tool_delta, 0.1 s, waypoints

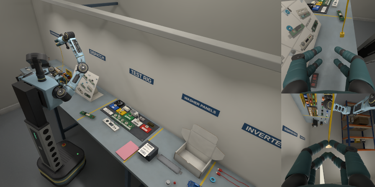R -756 598 1657, -73 50 46, -54 0 -84, 0, tips 19 -6 131, 19 10 132, -19 4 131, -19 -5 131. L -794 1087 1680, 67 61 -42, -53 0 -85, 30, tips 19 23 131, 19 -23 131, -19 -23 131, -19 23 131. Base. Camera 1219, 3 57 82, 100 -5 0

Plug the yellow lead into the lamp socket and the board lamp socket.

R499500500500500500499t500525484i500462473m500464471r500536472 L500500500501500500499t500499500i500500500m500500500r500500500 B500500500
